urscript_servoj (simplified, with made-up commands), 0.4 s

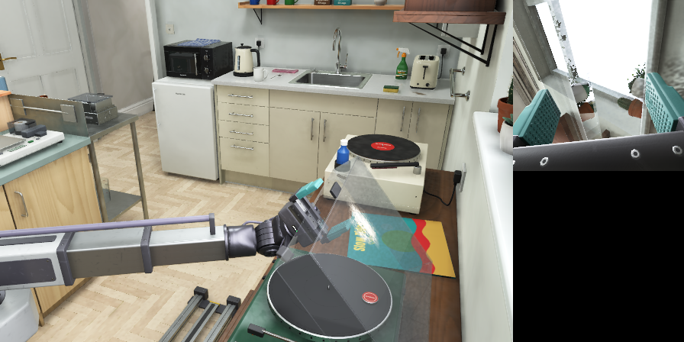R joints 61 148 148 -147 -51 44, 382 -743 377, -6 -75 66, -5 -66 -75, 94. Torso joints 586. Base. Camera -363 -892 803, 84 35 -42, 38 -92 -2
servoj([1.0573, 0.148, 0.148, -2.5736, -0.8952, 0.7753])
rq_move(0)
set_torso([0.586])
set_base([0.000, 0.000, 0.0000])

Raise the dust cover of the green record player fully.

servoj([1.1249, 0.194, 0.194, -2.7514, -1.0081, 0.9231])
set_torso([0.585])
